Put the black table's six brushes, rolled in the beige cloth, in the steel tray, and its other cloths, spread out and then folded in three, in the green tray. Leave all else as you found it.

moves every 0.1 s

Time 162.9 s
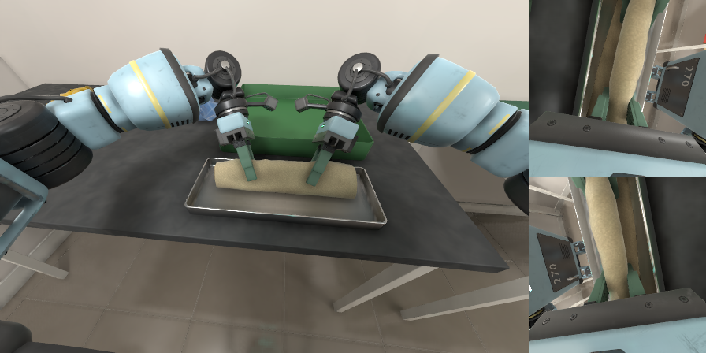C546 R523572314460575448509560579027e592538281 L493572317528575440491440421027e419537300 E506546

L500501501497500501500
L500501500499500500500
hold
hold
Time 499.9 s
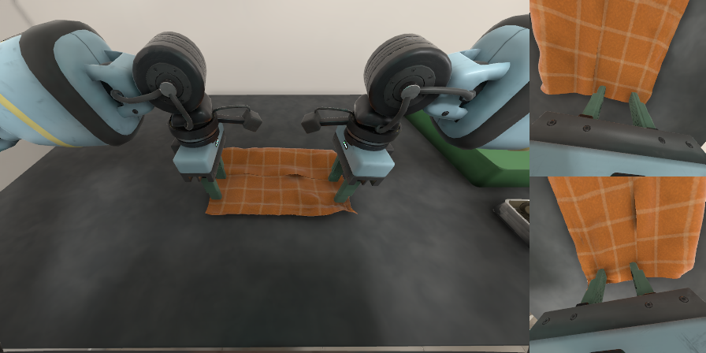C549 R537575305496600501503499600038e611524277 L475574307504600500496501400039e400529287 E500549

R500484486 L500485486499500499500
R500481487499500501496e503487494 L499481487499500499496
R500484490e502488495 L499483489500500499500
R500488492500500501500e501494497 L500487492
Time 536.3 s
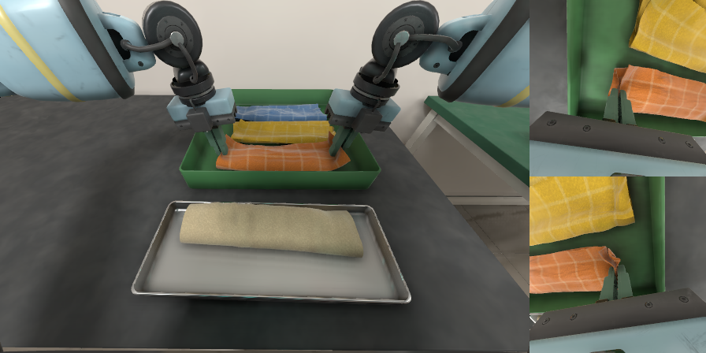C549 R540570327486599500599514499003e608519278 L475570328514599500599486499002e403518286 E500549

R500511500 L499511500
R500511500 L499510500
R501508500 L499508500
R501505500 L499506500
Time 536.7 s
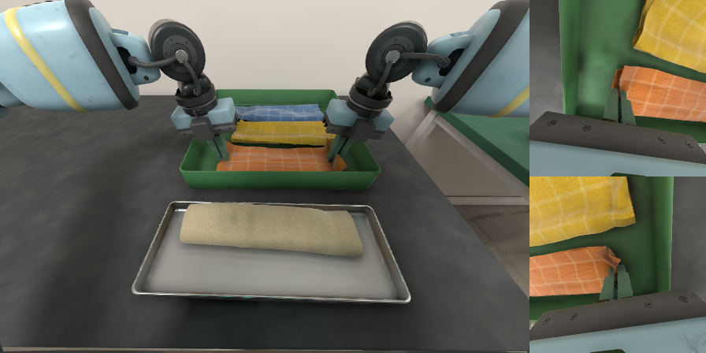C549 R540575327486599500599515499003e608520278 L475574328514599500599486499002e403520287 E500549

hold
hold
hold
R501501501500500499510 L498502500500500501510
hold
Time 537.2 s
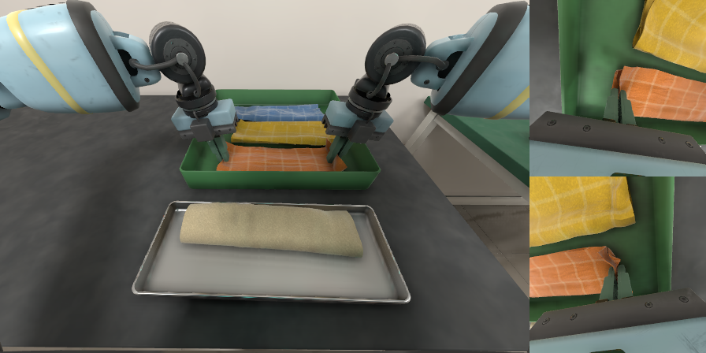C549 R540575327486599500599514499009e608521278 L475574328514599500599486499002e402521287 E500549

R502500500500500499500 L497501501500500502500
R502499500500500498497 L497500501500500502500
R504500500500500498500 L496500500500500502500
R505500500500500497500 L494500499500500503500
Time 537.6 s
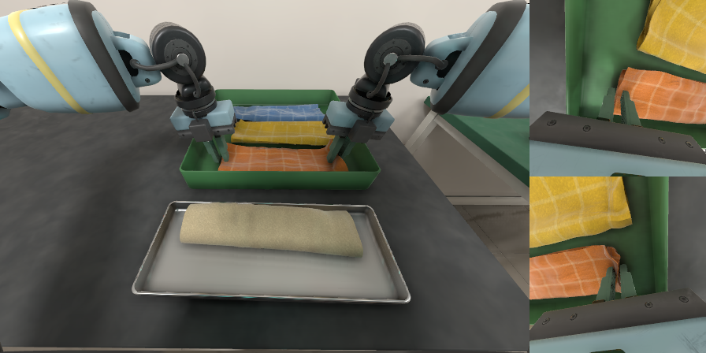C549 R541575327488599500599512499010e608520278 L474575328512599500599488499012e403520287 E500549

R508500500500500497503 L492499500500500503500
R509499500500500497500 L491499500500500503500e499494498
R510500500500500496500 L490500500500500504500
R509500500500500496500 L491500500500500504500
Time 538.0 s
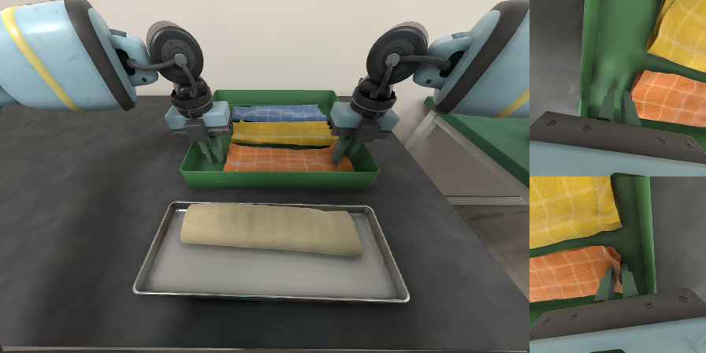C549 R545576327493600500600507499013e608520278 L470575328506600500600494499012e402519286 E500549

R508500500500500496500 L493500500500500504500
R506498500500500496500 L495498500500500503503
R503495500501500498500 L497495500501500502500
R500491501502500500503 L499491500502500501500
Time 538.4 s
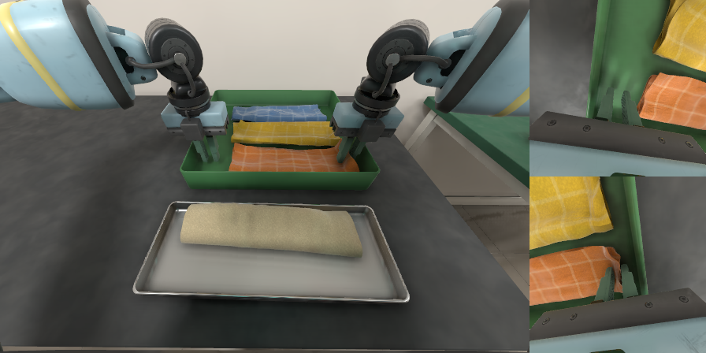C549 R548575327498600501600502499013e608518277 L467574328502600501600498499015e402518286 E500549

R500486500502500500500 L500486500502500500500
R500482499502500500500 L500483500502500500503
R500481499502500500500 L500481500502500500500
R500481500502500500507 L500481500503500500505
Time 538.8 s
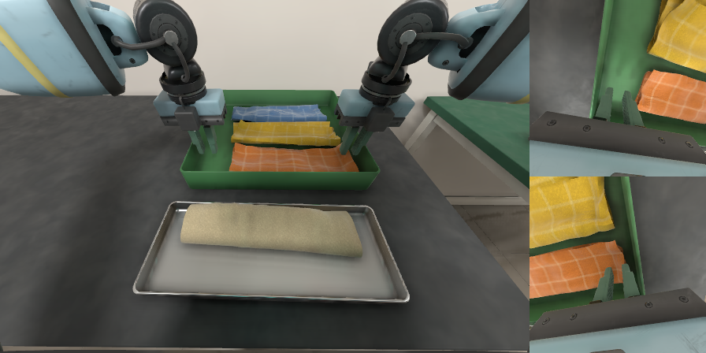C549 R548568327498600504600502499016e609516276 L467567328502600504600498498018e402514285 E500549

R500482500503500500500 L500482500504500500500
R500482499504500501505 L500482499504500499505
R500482498506500502500 L500481498505501498500
R500482498507500502505 L501481498507501498506
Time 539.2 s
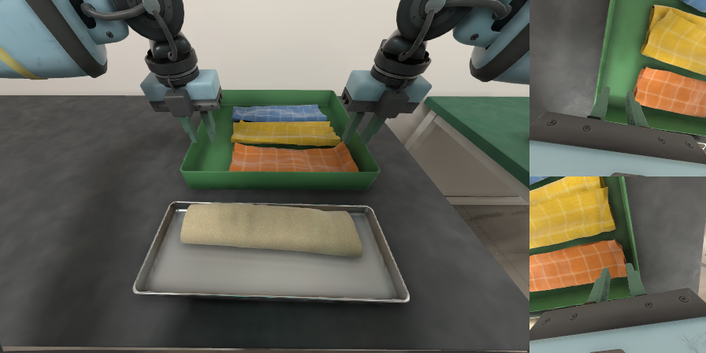C549 R548560327497599510600504499028e610513274 L467559328503599510600497498028e400511282 E500549

R500481498507500501500 L501481497507500498500
R500481497507500501506e507501494 L500480497507500498505e492499495
R500481497507499502500e508506496 L500481498507500498500e492501495
R500483497507499502505e507507497 L500484498507500498505
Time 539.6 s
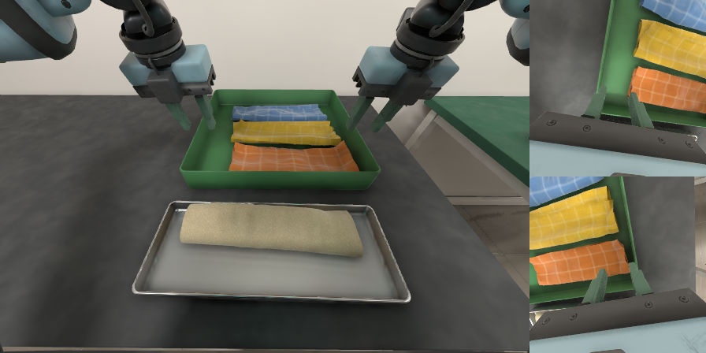C549 R548550325494598521600506500039e613512271 L468550327506597521600494497039e397509280 E500549

R500485498507500502500 L500485497507501498500
R500488498506500501506 L500487497506501499506e495500497
R500491498504500501500 L500491498504500499500
R500495499502500501500 L500495500
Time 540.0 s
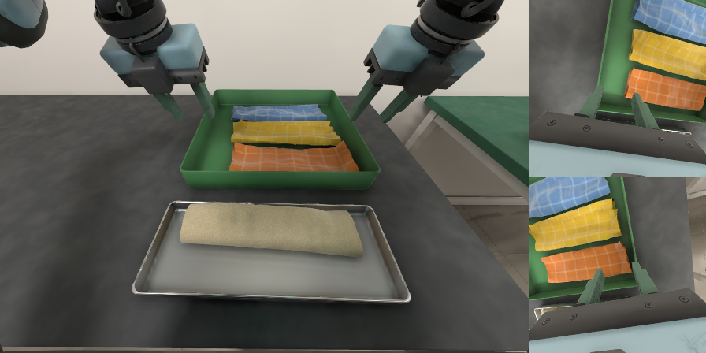C549 R548545325492595530600508501050e616512269 L468544326509595530600492496050e394508278 E500549

L500498500501500500500
L500499500
hold
hold
